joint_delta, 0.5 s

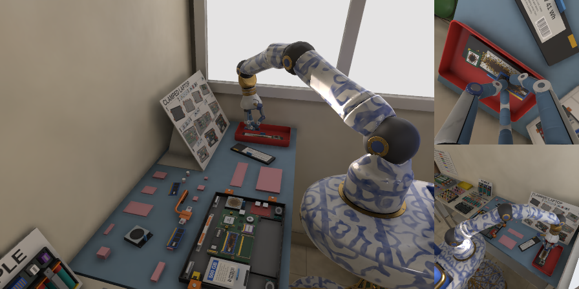R joints 42 62 -11 54 1 73 -50, 430 -454 866, -21 1 -98, 98 3 -21, 13, tips 0 -7 144, 17 5 146, -19 6 146. Torso joints 528. Base. Camera 303 649 1401, 23 -84 -50, -97 -26 0

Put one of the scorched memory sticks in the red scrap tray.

R505534495456504510522487t500500500i490500496m510498496 B500500500
